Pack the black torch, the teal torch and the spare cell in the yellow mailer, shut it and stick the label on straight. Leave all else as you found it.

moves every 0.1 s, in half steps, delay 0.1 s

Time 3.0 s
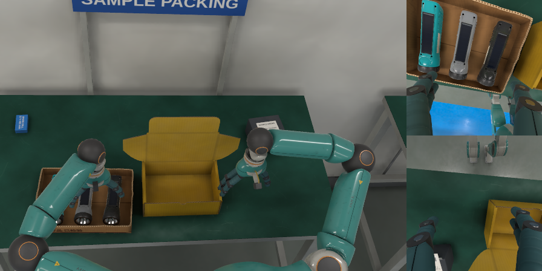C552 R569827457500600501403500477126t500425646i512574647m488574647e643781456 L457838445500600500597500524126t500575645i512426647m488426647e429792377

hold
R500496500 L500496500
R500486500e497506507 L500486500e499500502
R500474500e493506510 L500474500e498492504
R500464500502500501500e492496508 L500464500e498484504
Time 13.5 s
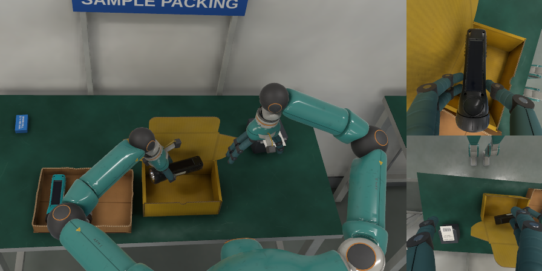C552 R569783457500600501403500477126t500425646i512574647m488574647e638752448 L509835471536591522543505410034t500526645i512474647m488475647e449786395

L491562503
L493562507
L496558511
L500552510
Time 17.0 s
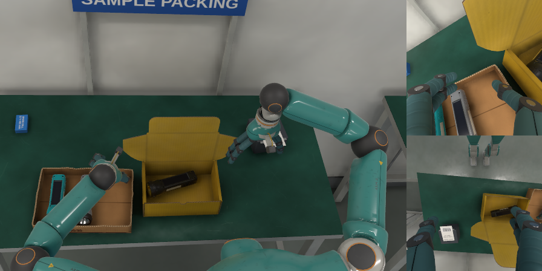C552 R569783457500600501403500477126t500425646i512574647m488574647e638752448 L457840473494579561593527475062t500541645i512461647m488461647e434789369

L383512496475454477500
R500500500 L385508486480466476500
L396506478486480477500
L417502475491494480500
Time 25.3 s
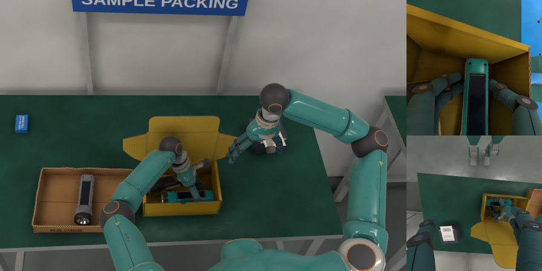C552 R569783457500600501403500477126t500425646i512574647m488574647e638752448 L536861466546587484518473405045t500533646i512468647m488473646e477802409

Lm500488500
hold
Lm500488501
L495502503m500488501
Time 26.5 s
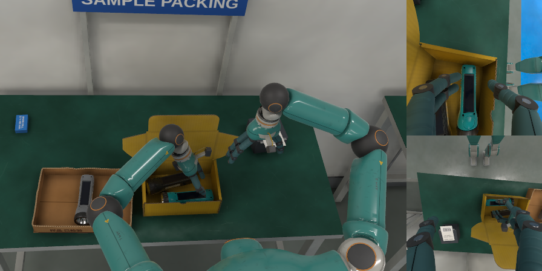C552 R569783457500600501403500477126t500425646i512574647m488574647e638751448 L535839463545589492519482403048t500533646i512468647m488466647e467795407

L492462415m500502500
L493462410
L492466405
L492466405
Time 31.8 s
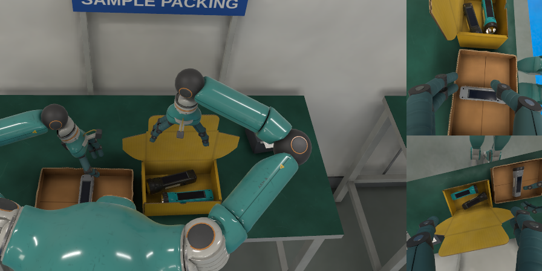C552 R518780459496600505400495506126t500425646i512574647m488574647e589744429 L449832475542591507520499402059t500539646i512462647m488463647e357791439

R534476412 L427530581501440508500
R530470413498500498500 L428524585496438511500
R528468413495502495500 L427526583490436512500
R526466415493502493500 L427522583488436512500
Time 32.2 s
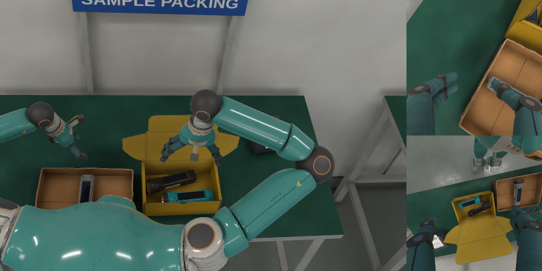C552 R525775440495600506400495506126t500425646i512574647m488574647e597739416 L432838494528593523561501421060t500539646i512462647m488462647e356791438

R522468426493502493500 L425520582486436512500
R517472439493504493500 L423516580485438510500
R509484464 L419514579485442508500
L414512575485444508500
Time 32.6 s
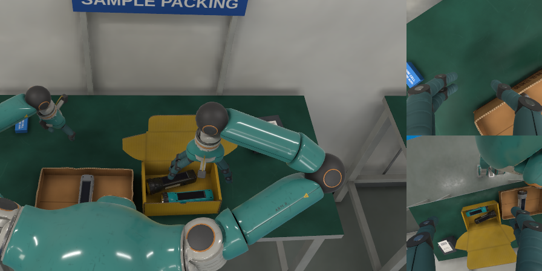C552 R530768425500600502400500509126t500425646i512574647m488574647e599735410 L415842512510597521591500459060t500539646i512462647m488462647e362790444

L409510570489448508500
L407508566493452505500
L401506559494456501500
L403504553496460501500
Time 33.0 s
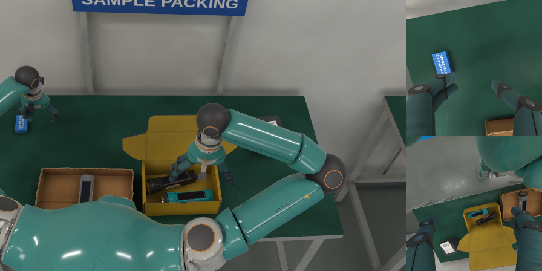C552 R530768424500600501400500509126t500425646i512574647m488574647e598736411 L394845526499599514600501497060t500539646i512462647m488462647e368787449

L409504544500466500500
L424504533502474500500
L456502519504486499500
L487500506
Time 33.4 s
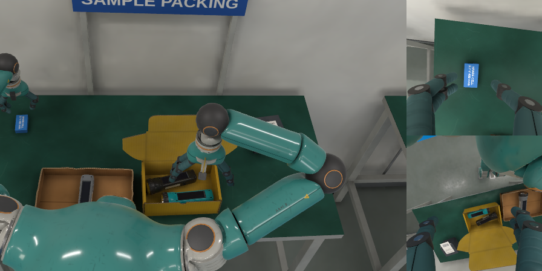C552 R530768425500600501400500509126t500425646i512574647m488574647e598736411 L376846535497599513598500520060t500539646i512462647m488462647e372785453

hold
hold
L505524493500502500500t500497500i500503500m500503500
L508546485500506500500t500496500
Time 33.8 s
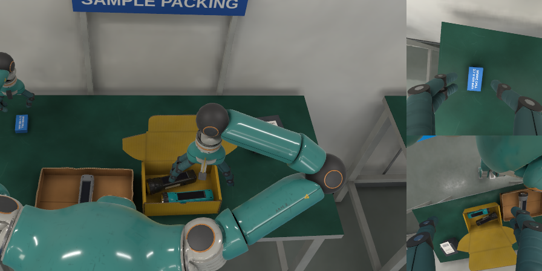C552 R530768424500600501400500509126t500425646i512574647m488574647e598735411 L375846535497599514598500520060t500539646i512462647m488462647e371786452

R500500500 L508552485500506500500t500497500
L503544490500504500500t500495499i500504499m500504499
L503540495t500499500i500501500m500501500
L502534498500502500500t500501500
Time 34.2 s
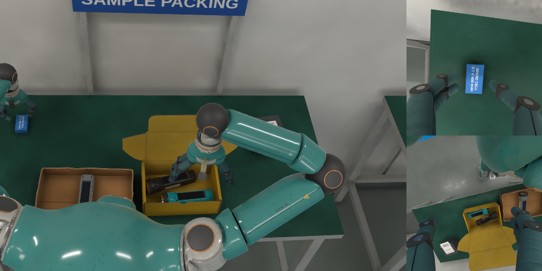C552 R530768424500600501400500509126t500425646i512574647m488574647e598736411 L376856532498599514599500516051t500535645i512466646m488466646e371791450

L500532500t500502500m500499500
L500530500t500496500i500504500m500504500
L502518500t500488500i500512500m500512500
L500506500i500512500
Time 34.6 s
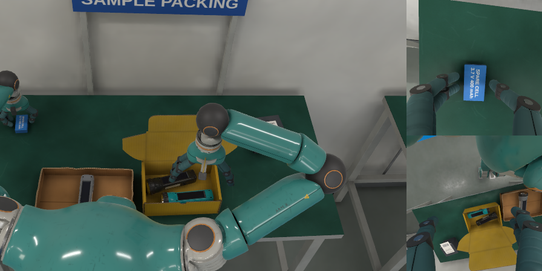C552 R530768424500600501400500509126t500425646i512574647m488574647e598736411 L377863532498599514599500516050t500534645i512467647m488467647e372794450

Lt500488500i500512500m500512500
Lt500499500i500502500m500501500
L500502500t500494498i500503499m500504499
Lt500489496i500507497m500507497
Lt500485495i500510497m500510497
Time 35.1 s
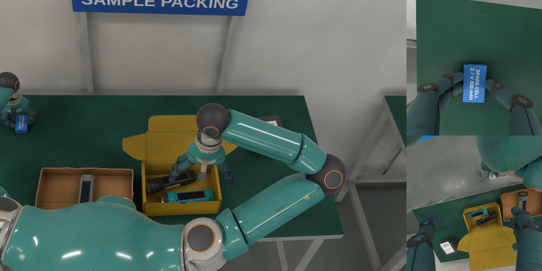C552 R530768424500600501400500509126t500425646i512574647m488574647e598736411 L377863532498599514599500516036t500527646i512474647m488474647e373794450

Lt500487496
Lt500486496i500511497m500511497
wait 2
L500480500
L505458495
L530450483500502498500
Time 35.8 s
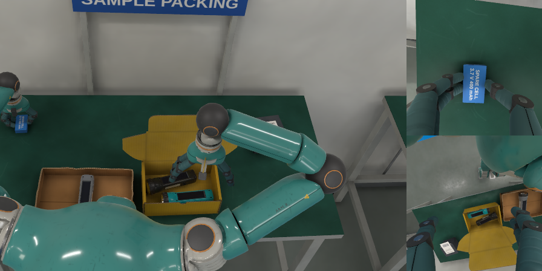C552 R530768425500600501400500509126t500425646i512574647m488574647e598736411 L377861532498599514599500516034t500526645i512474646m488474646e371792450

L558456469e475496483
L575462459499504496500
L584468451499506494500
L589472445497506492500
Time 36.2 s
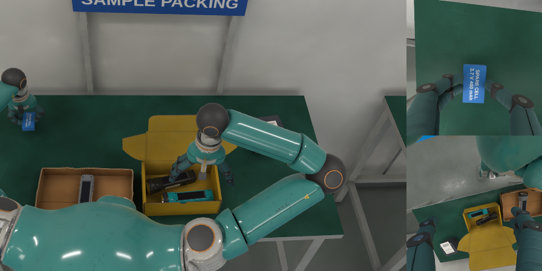C552 R530768424500600501400500509126t500425646i512574647m488574647e598735410 L390851525500599514599498513034t500526645i512474646m488474646e365791446

L587474443499506492500
L586474441499508492500
L586478439499508492500
L584478437501508492500
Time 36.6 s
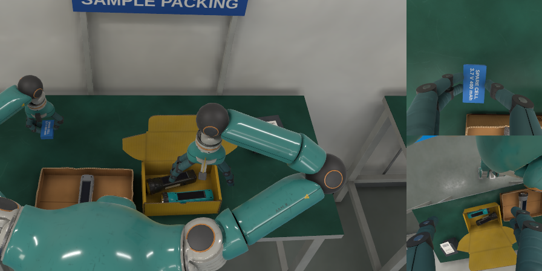C552 R530768424500600501400500509126t500425646i512574647m488574647e598735410 L410846512506599514599493508034t500526645i512474646m488474646e363792444

L582480436501508492500
L581482434501508492500
L581484434499508492500
L583486433499506492500
